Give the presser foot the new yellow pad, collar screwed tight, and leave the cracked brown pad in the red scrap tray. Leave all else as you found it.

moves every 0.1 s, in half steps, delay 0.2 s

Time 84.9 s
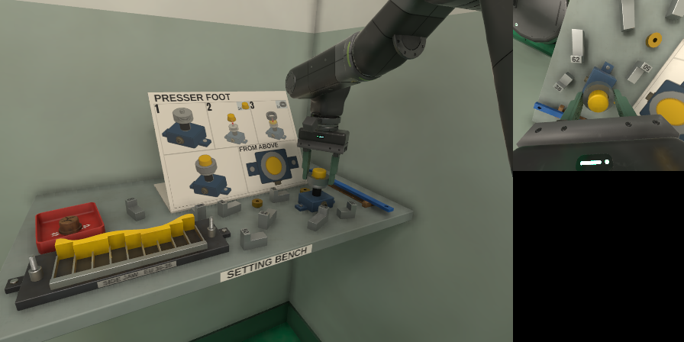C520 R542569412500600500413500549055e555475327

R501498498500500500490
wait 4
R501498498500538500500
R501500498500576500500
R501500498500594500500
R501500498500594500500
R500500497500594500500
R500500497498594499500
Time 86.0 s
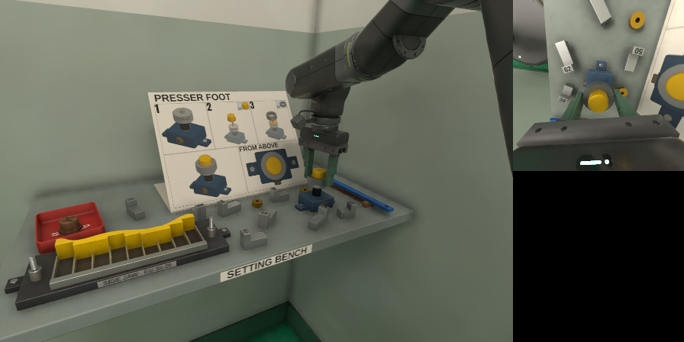C520 R542569412500600500450500586055e555475327

R500500497498594499500
R501500498498594499500
R501500498500594500500
R501500498500592500500
R500500497500578500500
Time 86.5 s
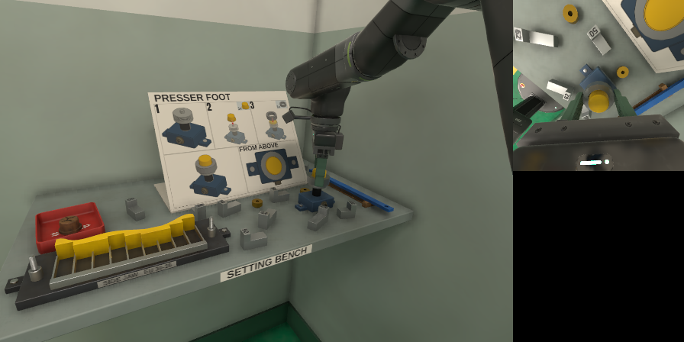C520 R542569412500600500532500595055e555475327

R500498497500562500500
R500498497499556502500
R500498497500550500518
R498498499499530502500
R500498497500514500500
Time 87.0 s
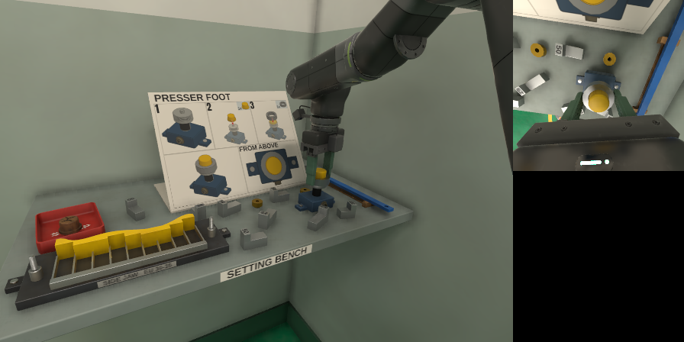C520 R542570412500600500580500561054e555475327

hold
hold
R501498498
hold
hold
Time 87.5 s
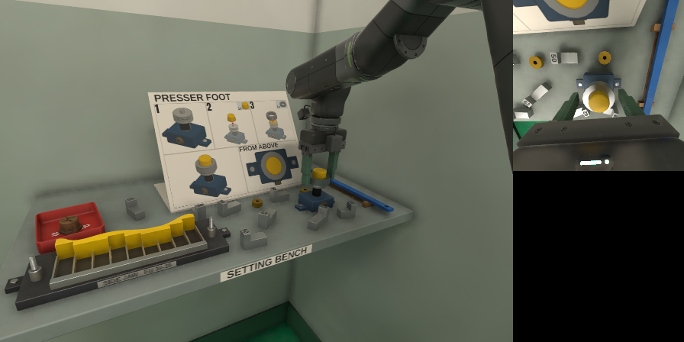C520 R542570412500600500585500553074e555475327

hold
R500482497500500500503
R500462497500500500516
R502438494504498501500
R502426490513496502500
R504432481522494503500
R506448475529492503500
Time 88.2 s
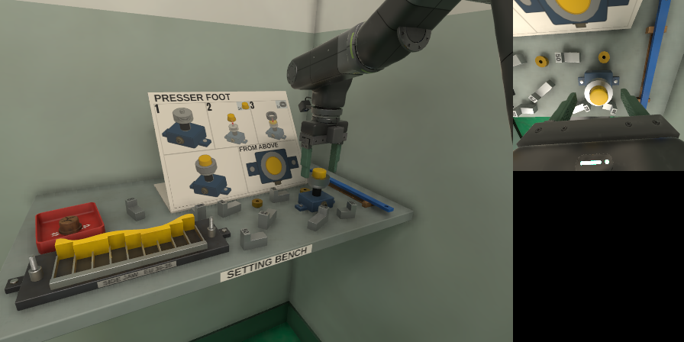C520 R542560411499600502585500553090e557471321

R506462475531490505500
R506468475531490505500
R506472475531490505500
R507472473534490504500
R506472475531490505500
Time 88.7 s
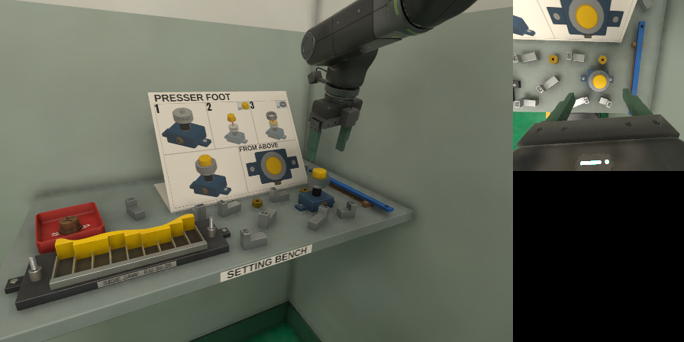C520 R544548405493595531580487559090e563460301

R504472476527492504500
R504480483520494502500
R502486487515496503500
R500494493509498501500
hold
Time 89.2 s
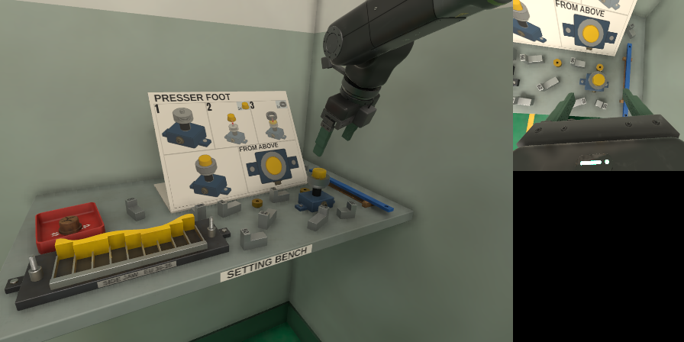C520 R545543400488586550576476560090e568456287

hold
hold
R501498498
hold
hold
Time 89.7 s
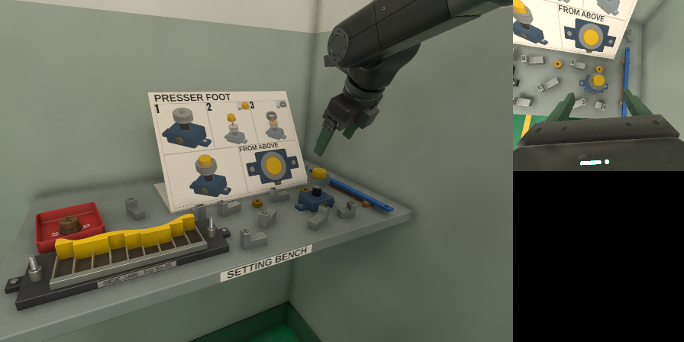C520 R545542399488585552576475560090e568455286

hold
hold
hold
hold
hold
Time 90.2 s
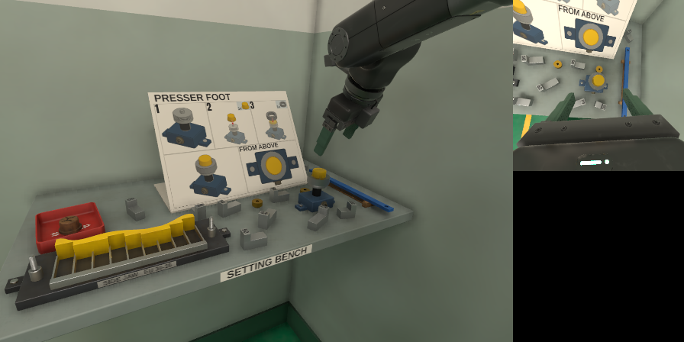C520 R545542399488585552576475560090e568455286

hold
hold
hold
hold
hold
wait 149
done
